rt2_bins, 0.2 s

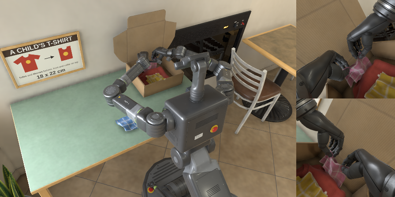R 654 -144 139, 40 26 -88, 81 34 47, 0, tips 17 42 123, 22 57 126, 4 56 125, -12 51 121, -27 53 109. L 655 -71 140, 38 -26 -88, -79 40 -46, 0, tips 16 -42 122, 21 -56 125, 4 -56 124, -12 -52 121, -28 -54 109. Base. Camera -521 647 1157, 59 -38 -71, -50 -86 4

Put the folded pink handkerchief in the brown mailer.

0 118 128 121 127 125 128 255 128 128 128 128 128 128 128 128 128 128 128 128 128 128 128 118 128 120 129 126 128 255 128 128 128 128 128 128 128 128 128 128 128 128 128 128 128 128 128 128
